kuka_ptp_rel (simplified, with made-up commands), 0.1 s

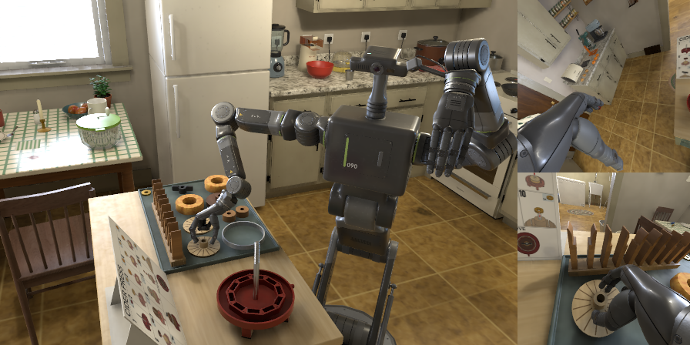R joints 59 91 -98 125 15 -66 150, 346 -475 41, 42 11 -90, 25 -97 0, 43, tips 15 18 124, 24 75 126, 6 76 125, -10 40 67, -21 39 60. L joints 118 23 -52 57 62 -112 26, 530 213 590, 0 0 -100, -100 0 0, 96, tips 15 12 123, 21 -106 124, 4 -106 125, -13 -107 122, -28 -104 102. Torso joints 363. Base. Camera 1484 210 999, -82 -35 -46, -40 91 3

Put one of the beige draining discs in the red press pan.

R: GRIP(34.6)
R: SET_thumb({thumb_x 0.0, thumb_y 1.2, thumb_z 0.0})
R: SET_index({index_x 0.0, index_y -1.4, index_z 0.0})
R: SET_middle({middle_x 0.0, middle_y -1.3, middle_z 0.0})
